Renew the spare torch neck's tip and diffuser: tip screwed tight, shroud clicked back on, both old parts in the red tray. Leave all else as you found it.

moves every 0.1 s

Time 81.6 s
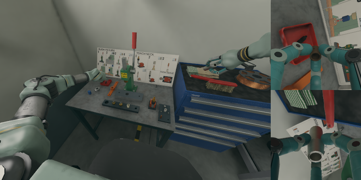C542 R616562370493571570416533457020t500483645i515509645m484510645e634548265 L427619425490562578493422562013t500513646i513492645m487492645e402563318 E514542

Rt499518490
Rt499519490
Rt499519490i477487485
Rt499519490
Rt499518490
Rt499518490 L502498498
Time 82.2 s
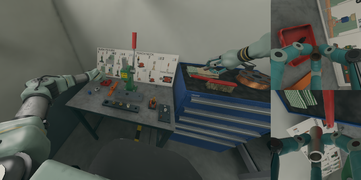C542 R617562370493571570416533457020t500483645i515509645m484510645e634548265 L427619426490561578493421561013t500514646i513493645m487493645e403563318 E514542

Rt499519490
Rt499519490 L502498498
Rt499519490
Rt499518490
Rt499518490
Rt499519490
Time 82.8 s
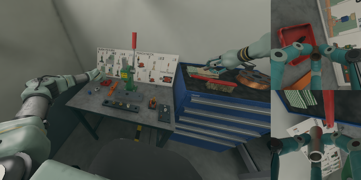C542 R616562370493571570416533457020t500483645i515509645m484510645e634548265 L428619425490561578493421561013t500514646i513493645m487493645e403563318 E514542

Rt499519490 L500501502
Rt499519490 L498507510
Rt499518490 L496514518
Rt499518490 L494519523
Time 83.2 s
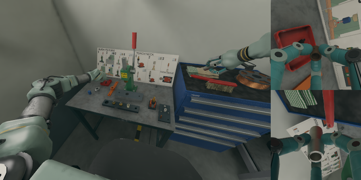C542 R617562370493571570416533457020t500483645i515509645m484510645e634548265 L427623430490562578493421561013t500514646i513493645m487493645e406565320 E514542

Rt499519490 L494520523
Rt499519490 L496518518
Rt499519490 L497516512
Rt499519490 L498514506
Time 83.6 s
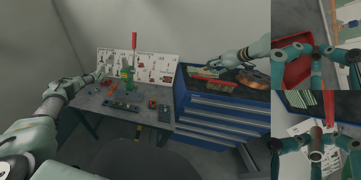C542 R616562370493571570416533457020t500483645i515509645m484510645e634548265 L426630436490562578493421561013t500514646i513493645m487493645e416570324 E514542

Rt499519490 L499514504
Rt499519490i476488485 L500514502
Rt499519490 L500512501t500495498i494504497m506504497
Rt499518490 L500507499t500499500i499500500m501500500
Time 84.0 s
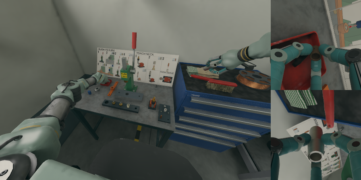C542 R617562370493571570416533457020t500483645i515509645m484510645e634548265 L425635438490562578493421561013t500514646i513493646m487493646e422574325 E514542

Rt499518490 Lt500501500i501499500m499499500
Rt499518490 L500499497t500502500i502499500m498499500
Rt499518490 Lt500503499i503499499m498499499
Rt499518490
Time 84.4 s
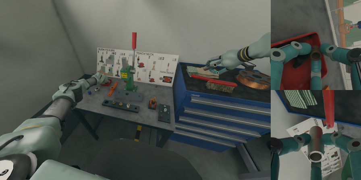C542 R616562370493571570416533457020t500483645i515509645m484510645e634548265 L425635438490561578493421561019t500517646i515491645m485491645e423575325 E514542

Rt499518490 Lt500502500i501500500m499499500
Rt499518490 Lt500502501i501499501m499499501
Rt499518490 Lt500502501i501499501m499499501
Rt499518490 Li501499501m499499501
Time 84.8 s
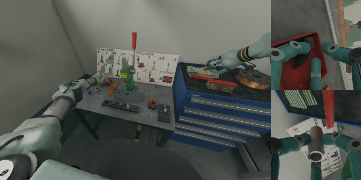C542 R616562370493571570416533457020t500483645i515509645m484510645e634548265 L425635438490562578493421561022t500519646i517490646m483490646e423575325 E514542

Rt499518490 Lt500502500
Rt499518490 Lm499500500
Rt499518490i477487485 Lt500501500i501500500m499500500
Rt499518490
Rt499518490
Rt499518490
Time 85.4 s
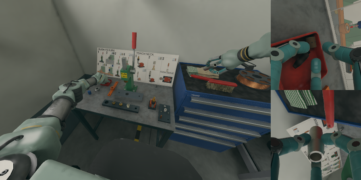C542 R616562370493571570416533457020t500483645i515509645m484510645e634548265 L425635438490562578493421561025t500521647i518490646m482490646e423575325 E514542

Rt499518490 L500497495
Rt499518490
Rt499518490 L500497495
Rt499518490
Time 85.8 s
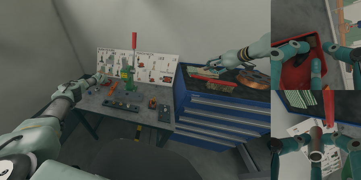C542 R616562370493571570416533457020t500483645i515509645m484510645e634548265 L425635438490561578493421561025t500521647i518490646m482490646e422575325 E514542

Rt499518490
Rt499518490
Rt499518490 L500497496
Rt499518490 L500488495
Rt499518490 L501477494
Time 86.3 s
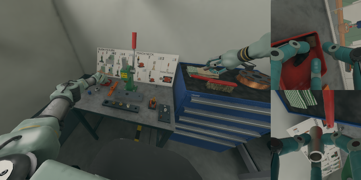C542 R616562370493571570416533457020t500483645i515509645m484510645e634548265 L425633437490562578493421561025t500521647i518490646m482490646e421574325 E514542

Rt499518490 L504468487499499499500
Rt499518490 L509465479498498498500
Rt499518490 L516466464495497496500e466470489
Rt499518490 L523468451492496493500i500499500e466469488
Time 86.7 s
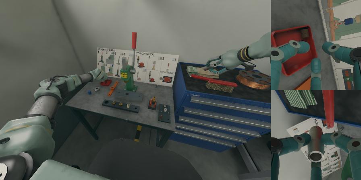C542 R616562370493571570416533457020t500483645i515509645m484510645e634548265 L429622430490564576489423563025t500521647i518490646m482490646e411566322 E514542

Rt499518490i476487484 L528471441490495492500e469469487
Rt499518490 L531472437489494492500
Rt499518490 L532472436489493492500
Rt499518490 L531472436488493492500t500501500i501500500m499499500
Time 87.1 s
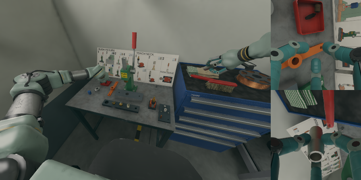C542 R617562370493571570416533457020t500483645i515509645m484510645e634548265 L439613409491573567477433570025t500521647i518489646m482490646e400556317 E514542

Rt499518490 L531472436488493492500
Rt499518490 L531472436488493493500
Rt499518490 L532472436488493493500
Rt499518490 L532472436488493493500
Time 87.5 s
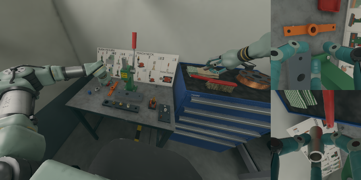C542 R617562370493571570416533457020t500483645i515509645m484510645e634548265 L450604387493582556465445576027t500522647i519489647m481489646e396548314 E514542

Rt499518490 L532472436488492493500e507476503
Rt499518490 L533472437488492494500e510476505
Rt499518490 L537473439488492494500
Rt499518490 L542474443487491494500
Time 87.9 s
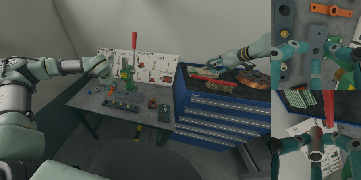C542 R617561370493571570416533457020t500483645i515509645m484510645e634548265 L461595366495589545454458578027t500522647i519489647m481489646e397540315 E514542

Rt499518490 L549475450487491494500
Rt499518490 L555477458488490495500
Rt499518490 L561481468489490495500
Rt499518490 L565484477490490495500
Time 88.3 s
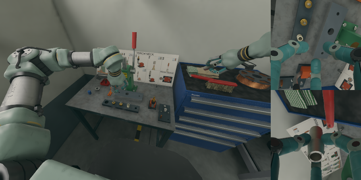C542 R617561370493571570416533457020t500483645i515509645m484510645e634548265 L480588352496595532442472577027t500522647i519489647m481489646e410535322 E514542

Rt499518490 L567487485491491495500
Rt499518490 L568489491492491496500
Rt499518490 L568490495492491497500
Rt499518490 L568491496492491497500
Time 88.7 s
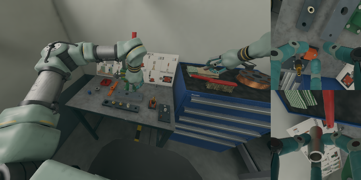C542 R616561370493571570416533457020t500483645i515509645m484510645e634548265 L503585349497598522433482572027t500522647i519489647m481489646e432532330 E514542

Rt499518490 L568491496492491497500
Rt499518490 L568491496493491496500
Rt499518490 L568491497493491497500
Rt499518490 L567491497493491497500
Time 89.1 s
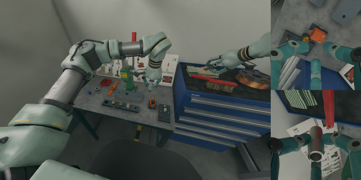C542 R616561370493571570416533457020t500483645i515509645m484510645e634548265 L524583348498599514426489566027t500522647i519489647m481489646e456532331 E514542

Rt499518490 L567491497493490497500
Rt499518490 L567491497493490497500
Rt499518490 L564497497493491498500
Rt499518490 L559506497494492498500
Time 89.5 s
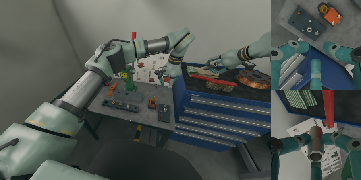C542 R616561370493571570416533457020t500483645i515509645m484510645e633548265 L551581347499600503418498557027t500522647i519489647m481489646e481531326 E514542

Rt499518490 L542523497496494498500
Rt499518490 L523539498
Rt499518490 L507551500
Rt499518490 L499556500
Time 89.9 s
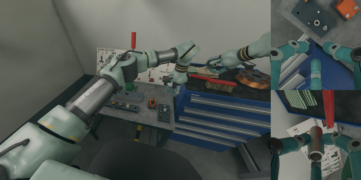C542 R616561370493571570416533457020t500483645i515509645m484510645e633548265 L559594347500600500416500554027t500522647i519489647m481489646e492539323 E514542

Rt499518490 L498557499
Rt499518490 L498556498500500500500
Rt499518490 L499556498
Rt499518490 L499555498
